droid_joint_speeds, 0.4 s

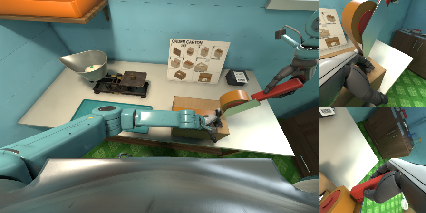R joints 133 69 -131 105 96 -104 119, 361 -421 347, -24 37 -90, -11 -93 -36, 17, tips 15 28 124, 20 60 124, 4 62 125. L joints 51 -6 -92 84 32 -39 86, 266 -275 160, -45 -57 -69, -84 53 10, 74, tips 15 -2 125, 21 -91 126, 4 -92 125. Torso joints 419. Base. Head 0 58. Camera 103 1 661, 52 0 -85, 0 -100 0

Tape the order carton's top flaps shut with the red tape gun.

[0.03, 0.30, 0.02, -0.23, -0.17, -0.02, -0.48, 0.97, 0.000, 0.000, 0.000, 0.000, 0.000, 0.000, 0.000, 0.000, 0.000, 0.00, 0.00, 0.00, 0.00, 0.00, 0.00, 0.00, 0.23, 0.000, 0.000, 0.000, 0.000, 0.000, 0.000, 0.000, 0.000, 0.000, 0.000, 0.000, 0.000, 0.000, 0.00, 0.00]
